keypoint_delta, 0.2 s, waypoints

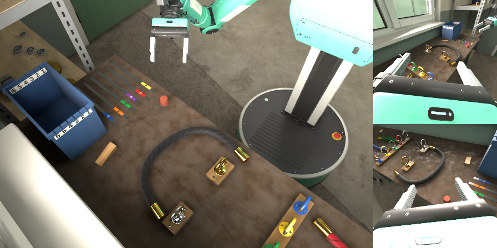R -90 609 637, -8 50 -86, -100 -1 9, 91. L 422 530 233, -98 17 6, 9 20 97, 110. Camera 805, -5 84 54, 100 6 0

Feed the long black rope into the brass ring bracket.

R548497429503551547527526509 L500500500
